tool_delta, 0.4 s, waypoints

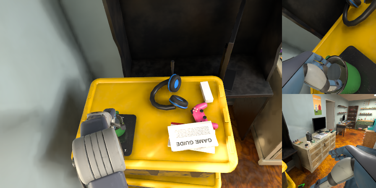R 223 560 -251, -7 65 76, 99 -3 11, 81, tips 13 -10 103, 18 89 104, 3 90 105, -11 90 102. L -226 846 487, 0 100 0, -1 0 -100, 25, tips 12 -13 104, 13 -65 105, 5 -37 53, -8 -36 47. Camera 1963, -9 79 60, 99 12 0

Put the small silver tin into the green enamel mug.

R500500500500500500500 L500500500500500500505t500503500i500498500m500501501r500501501
